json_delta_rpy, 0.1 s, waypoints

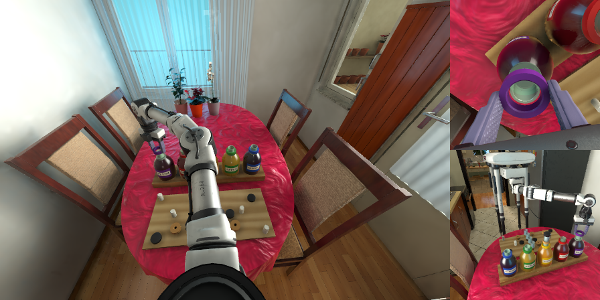R 893 199 985, 0 0 -100, -53 -85 0, 54. Base. Head -11 40. Camera 253 -17 1469, 75 -15 -64, -20 -98 0

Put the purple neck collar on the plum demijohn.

{"arm": {"position": {"x": -0.5, "y": -1.0, "z": -16.4}, "rotation": {"roll": -0.1, "pitch": -0.4, "yaw": -0.5}, "grip": 0.46}, "base": {"forward": -0.4, "left": -0.2, "turn_left": 0.0}, "head": {"pan": 0.4, "tilt": 0.0}}
